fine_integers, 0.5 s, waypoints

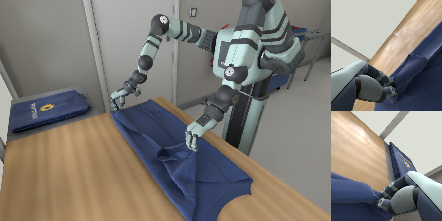R 636 -229 46, 16 0 -99, 87 -47 14, 0, tips 12 29 105, 18 41 105, 4 41 107, -10 38 102. L 542 220 100, 18 0 -98, -98 -4 -18, 0, tips 13 -32 105, 18 -42 105, 4 -39 106, -11 -38 102. Base. Camera 864 553 517, -47 -71 -52, -84 55 0
63601,-22929,4642,26150,15720,2112,0,1160,2929,10469,1757,4147,10520,365,4058,10665,-1031,3827,10214,54184,22001,10032,-21700,20865,-1900,0,1341,-3154,10497,1829,-4170,10538,400,-3852,10557,-1050,-3801,10224,0,0,0

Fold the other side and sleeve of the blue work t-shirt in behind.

62939,-22916,3702,25830,15992,2343,0,1757,6415,8603,1565,2311,9518,443,2805,9924,-1025,3886,10214,52007,22013,6324,-21688,20881,-1897,0,1698,-6617,8538,1487,-2145,9388,482,-2765,9828,-1051,-3799,10225,70,1,1
